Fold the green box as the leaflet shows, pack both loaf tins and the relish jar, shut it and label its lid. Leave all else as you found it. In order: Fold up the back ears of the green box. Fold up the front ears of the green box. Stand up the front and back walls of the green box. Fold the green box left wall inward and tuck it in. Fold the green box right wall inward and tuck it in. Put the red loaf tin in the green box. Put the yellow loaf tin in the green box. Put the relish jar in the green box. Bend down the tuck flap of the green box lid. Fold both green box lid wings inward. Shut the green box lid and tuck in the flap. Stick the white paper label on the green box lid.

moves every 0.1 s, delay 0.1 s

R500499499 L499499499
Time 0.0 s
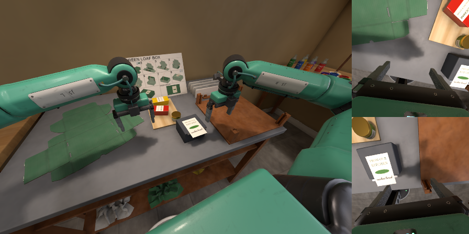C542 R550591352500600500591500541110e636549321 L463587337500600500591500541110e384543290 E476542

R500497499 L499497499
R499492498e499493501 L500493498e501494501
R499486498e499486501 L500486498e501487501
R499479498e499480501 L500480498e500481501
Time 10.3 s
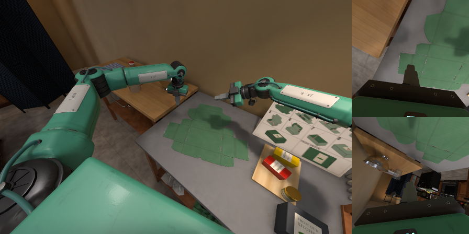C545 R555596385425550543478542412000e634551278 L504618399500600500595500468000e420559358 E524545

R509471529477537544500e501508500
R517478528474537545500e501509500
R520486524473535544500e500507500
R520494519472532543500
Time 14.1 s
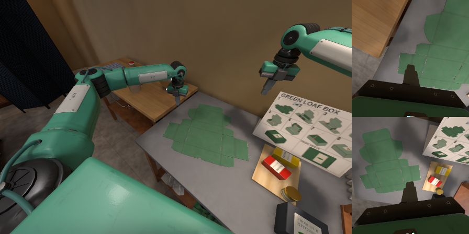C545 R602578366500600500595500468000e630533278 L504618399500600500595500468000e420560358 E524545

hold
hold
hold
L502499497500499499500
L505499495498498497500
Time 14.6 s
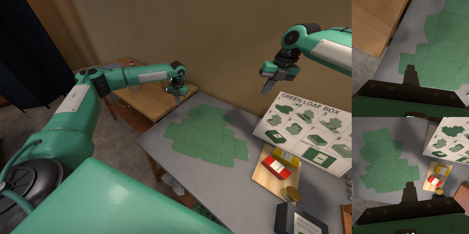C545 R602578366500600500595500468000e630533277 L504618399500600500595500469000e420560358 E524545

L509499492497496494500
L513499489495493492500e500501500
L517498485493491490500e500500500
L521496482491489487500e499502500
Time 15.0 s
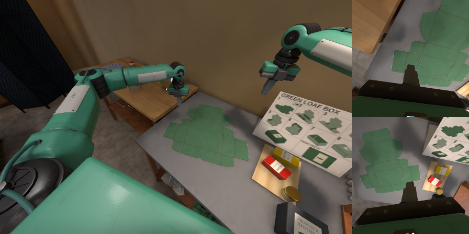C545 R602578366500600500595500468000e630533277 L508618396510599495597489476000e419560357 E524545

L525493479489486485500e497507499
L528490478486483484500e497507499
L531485477483481483500e497504499
R500500498 L533480476480479481500e495507498
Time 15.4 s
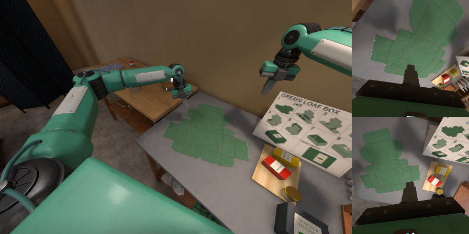C545 R602578366500600500595500468000e630533277 L519615387533593482594466501000e417561357 E524545

L534473477477477481500e495508498
L533467479473474480500e492507497
L532461482468473481500e492506497
L529454488464472481500e493508497
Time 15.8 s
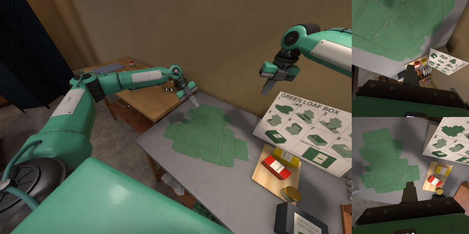C545 R602578366500600500595500468000e630533277 L533604379565570471574451546000e414563356 E524545

L526450495460470482500e491509496
L521449502455470482500e489509495
L515448510451471483500e489508495
L509449518447471484500e490509495
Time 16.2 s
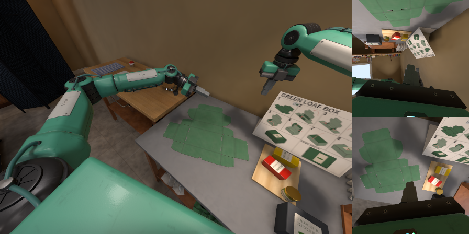C545 R602578366500600500595500468000e630533277 L543583378591532473534481592000e409566354 E524545

L502454526444472485500e491511495
L495461533441473485500e489509494
L489472538439474485500e489508494
L485483540437475486500
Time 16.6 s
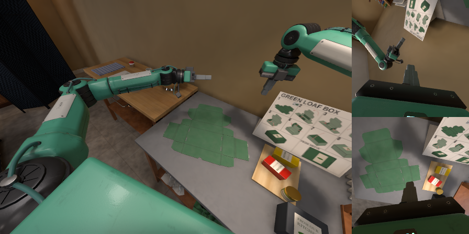C545 R602578366500600500595500468000e630533277 L543566390600499501500555583000e404568351 E524545

L484497539434476487500
L486511534432477488500
L491525527433476489500
L496535516437476492500e509496505
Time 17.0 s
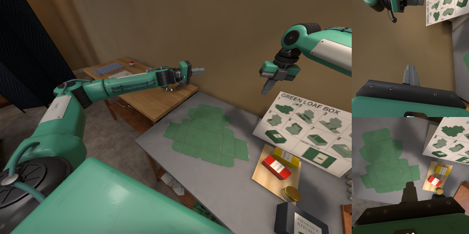C545 R602578366500600500595500468000e630533277 L537567406592500538499600502000e400569349 E524545

L498542507442476496500e514488508
L497543502447475498500e518482510
L493543500452472501500e519484510
L488541500457470503500e521484510
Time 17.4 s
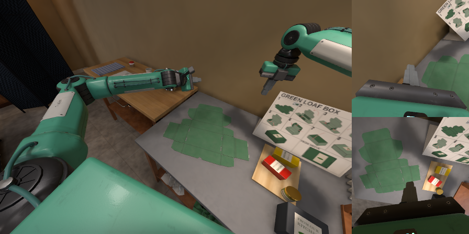C545 R602578366500600500595500468000e630533277 L535584410575535556520569430000e404565352 E524545

L481537501463469505500e520483509
L475533501466467506500e520485509
L472527500469467507500e518491508
Re498501502 L470523498471469507500e517494506
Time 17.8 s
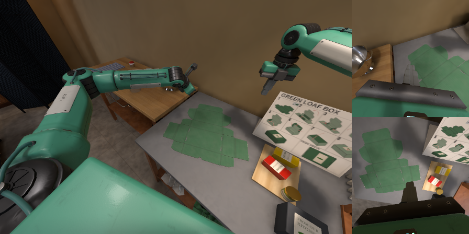C545 R602578366500600500595500468000e630533277 L527600411546569556553529420000e411559355 E524545

L470519494473472507500
L472514491475474507500
L476509489477477507500
L478506487478480507500
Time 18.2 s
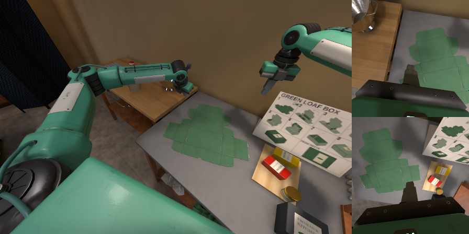C545 R602578366500600500595500468000e630533277 L515608408519591538580508440000e416557356 E524545

L481503486480483506500e510505503
L485500485483486506500
L488499486485489505500
L491497488488491504500
